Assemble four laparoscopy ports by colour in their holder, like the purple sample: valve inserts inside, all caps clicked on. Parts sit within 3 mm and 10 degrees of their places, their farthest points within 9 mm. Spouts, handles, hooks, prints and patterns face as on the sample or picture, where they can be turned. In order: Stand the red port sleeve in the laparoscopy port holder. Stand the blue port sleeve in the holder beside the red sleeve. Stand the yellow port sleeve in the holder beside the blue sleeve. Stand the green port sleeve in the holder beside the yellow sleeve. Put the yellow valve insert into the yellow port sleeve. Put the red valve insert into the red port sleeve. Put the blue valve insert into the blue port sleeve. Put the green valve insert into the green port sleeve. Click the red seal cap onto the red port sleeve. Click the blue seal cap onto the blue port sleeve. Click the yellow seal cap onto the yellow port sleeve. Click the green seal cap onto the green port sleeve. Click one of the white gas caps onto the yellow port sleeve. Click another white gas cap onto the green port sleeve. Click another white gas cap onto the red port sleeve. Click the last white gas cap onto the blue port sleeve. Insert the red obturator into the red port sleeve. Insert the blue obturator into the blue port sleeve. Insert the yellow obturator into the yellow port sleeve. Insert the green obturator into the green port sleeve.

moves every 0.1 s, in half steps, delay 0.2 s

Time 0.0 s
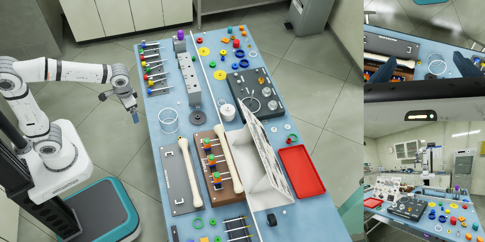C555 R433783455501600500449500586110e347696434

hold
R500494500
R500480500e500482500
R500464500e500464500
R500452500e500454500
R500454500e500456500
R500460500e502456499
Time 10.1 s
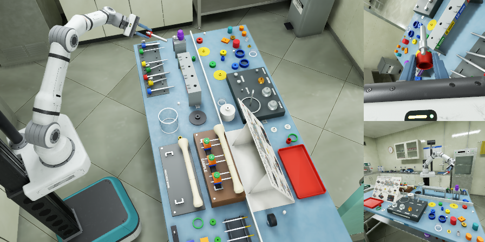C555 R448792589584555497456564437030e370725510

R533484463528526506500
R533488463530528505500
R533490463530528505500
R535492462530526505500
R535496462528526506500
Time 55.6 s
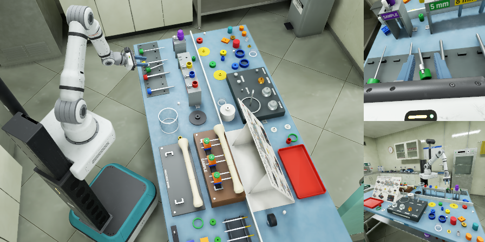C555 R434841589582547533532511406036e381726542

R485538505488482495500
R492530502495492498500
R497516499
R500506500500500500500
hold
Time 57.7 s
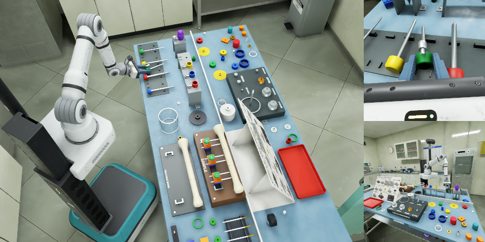C555 R435861593579546540545501410030e385743551

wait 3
R494486496
R487468493
R492446493508508503500
R501436493513516504500
R513432496520522508500
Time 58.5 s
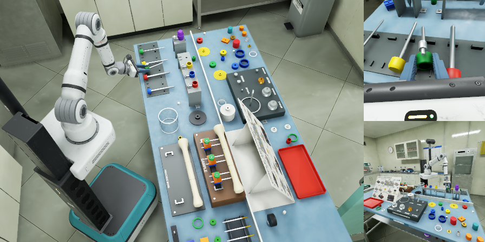C555 R434855591579546539543503410030e383738549

R521434494522526509500
R527436496525528510500
R526436498527530509500
R526436498527530509500
R525436496525528510500
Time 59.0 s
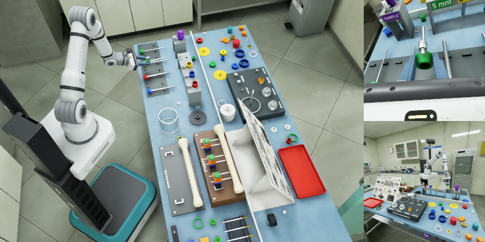C555 R439838590584546530521524405030e383725541

R525438496525528510500
R525438496525528510500
R526440498524528508500
R525442496524528508500
R525446496525528510500
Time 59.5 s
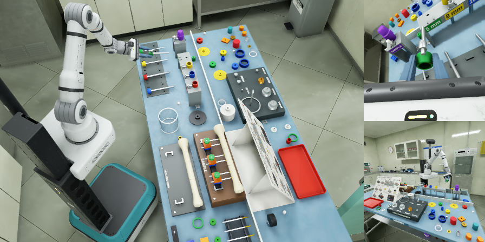C555 R445823589586548519494546411030e384715532

R523450497527528509500
R524452499527528509500
R524456499526528507500
R525460496525528510500
R525462496525528510500
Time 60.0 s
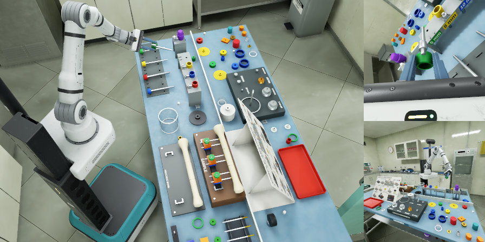C555 R451811589585551511472562427030e385710527

R523464497527528509500
R523468497526528507500
R523470497526526507500
R522472500527526509500
R523476497527528509500
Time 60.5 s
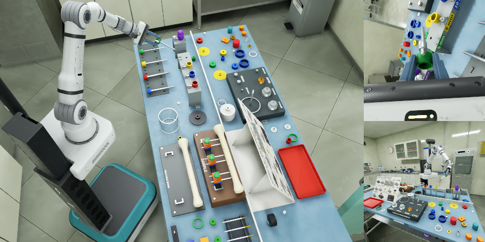C555 R458801588582557502450574455030e387706522

R523478497527528509500
R522480500526526507500
R521482498528526506500
R523486497528526506500
R524488499529526508500
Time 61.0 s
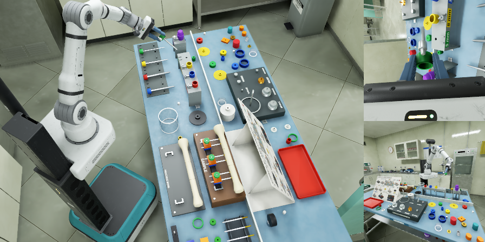C555 R464796588577563497437576487030e390705519

R522488500527526509500
R522490500527528509500
R522494500529528508500
R522496500529526508500
R521498498528526506500
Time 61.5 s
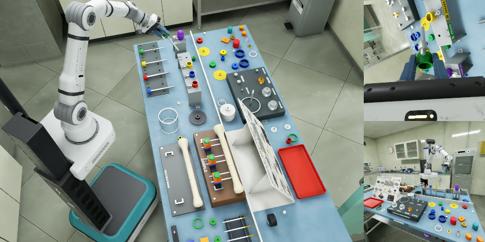C555 R469793587572569496432571518030e393705518

R521498498528526506500
R522500500528526506500
R523502502527526509500
R522504500527526509500
R522506500528526506500
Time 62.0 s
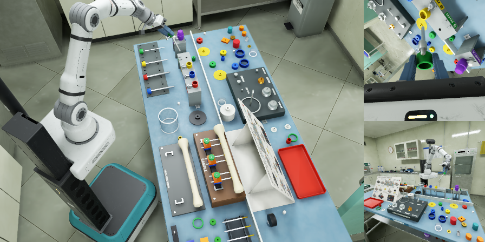C555 R475793587566575498437557553030e397706517

R522506500530526505500
R522508500528526506500
R521510503529526508500
R522512500528526506500
R522514500528526506500
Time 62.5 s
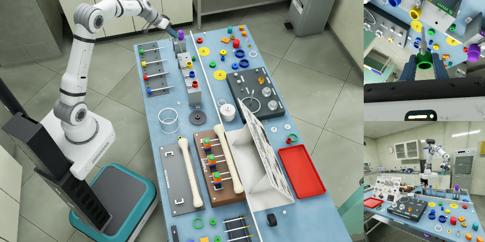C555 R481795588562579502448539576030e400707517

R522514500528526506500
R523516502528526506500
R523520502528526506500
R521530501528526506500
R518538500523522506500
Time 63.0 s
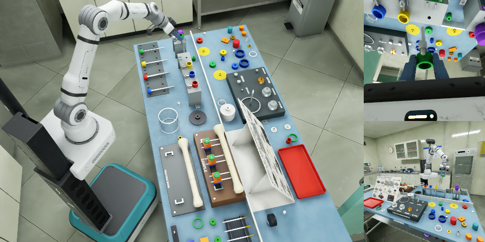C555 R487799588558581508467515593030e405709516

R512536501515514504500
R505526502507506501500
R500514500
R499506498
R499500498500500500500
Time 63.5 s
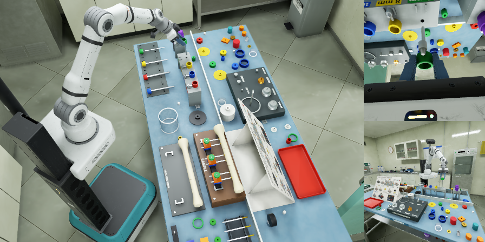C555 R490808588557582512480500598030e409712518

hold
R500498500
hold
R500506500
R500518500
R500524500
R497520499
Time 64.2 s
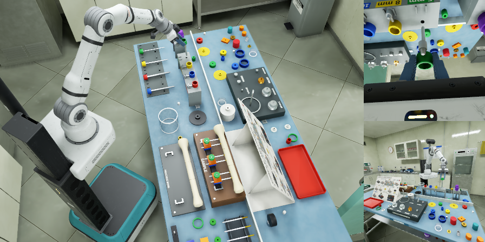C555 R490808588557582512480500598030e409713518

R496512497
R495506498
R500504500498500505500
R508506503497500513500
R512506501497500513500
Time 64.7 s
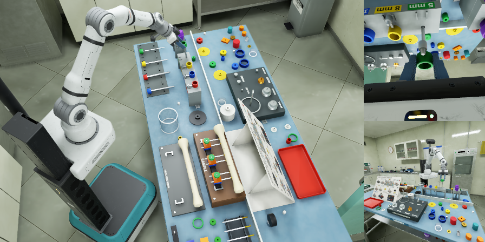C555 R489813588556582512480500598030e410714519

hold
hold
R498498501
hold
R503508501501500502500
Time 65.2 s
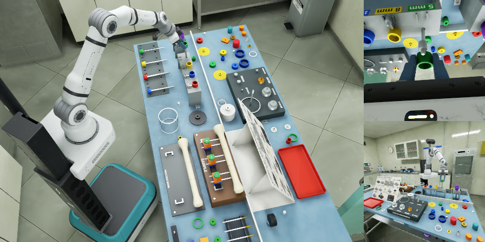C555 R491813588551585511480500598030e412716520

R504520500500500504500
R507538501499500507500
R507558501497500508500
R505570502
R502572499
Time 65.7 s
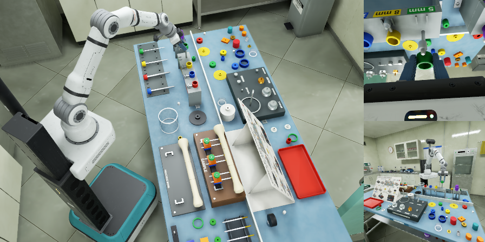C555 R492819589548587510480500598030e415720522

R499560498
R499540498
R500520500
R500508500
R500504500501500502511
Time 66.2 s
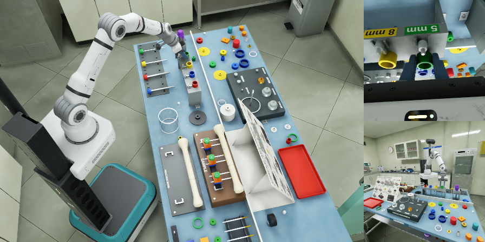C555 R493833589547588510480500598030e418726526

hold
hold
hold
hold
hold
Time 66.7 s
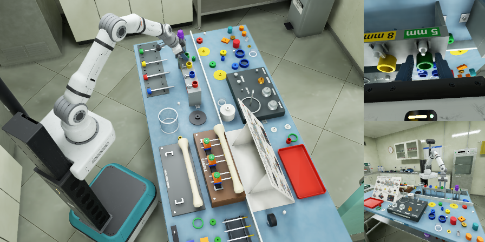C555 R493835589546588510480500598041e419727526

R495482498
R491464496500502500500
R487450488500504500500
R487450473500508500500
R490462445502518504500
R494476416503528505486
